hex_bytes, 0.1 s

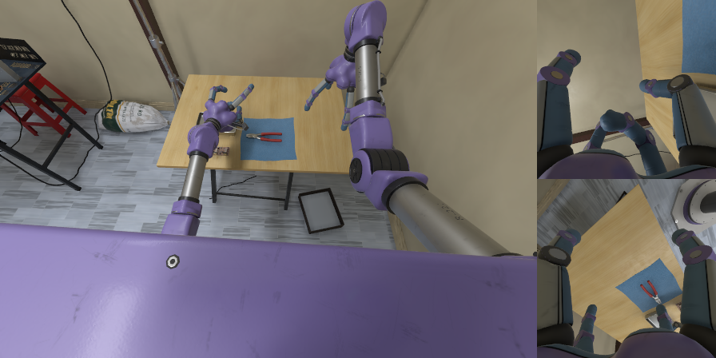R 255 551 625, 0 100 0, -99 0 -11, 195, tips 0 -110 179, 109 0 179, 0 109 179, -109 0 179. L -155 609 716, 25 20 95, 57 76 -31, 71, tips 0 45 179, 110 0 179, 0 -45 179, 26 0 113. Camera 791, 0 88 48, 100 0 0

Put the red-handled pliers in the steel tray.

80080080080080080000080080080080080080080080080080080080084C89985973880078EA34800800800800800800800800800800800800
